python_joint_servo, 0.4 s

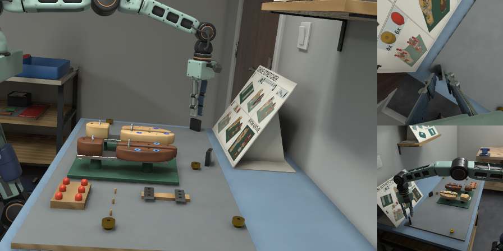R joints -14 77 -14 31 14 72 46, 724 128 887, 1 0 -100, -63 -77 -1, 26. Torso joints 413. Base. Camera 541 -1418 1229, 10 96 -25, 99 -7 10
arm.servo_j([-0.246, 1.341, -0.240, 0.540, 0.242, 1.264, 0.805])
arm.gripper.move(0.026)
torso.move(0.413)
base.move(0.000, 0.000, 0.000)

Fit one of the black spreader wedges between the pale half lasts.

arm.servo_j([-0.255, 1.373, -0.252, 0.539, 0.258, 1.238, 0.933])
arm.gripper.move(0.022)
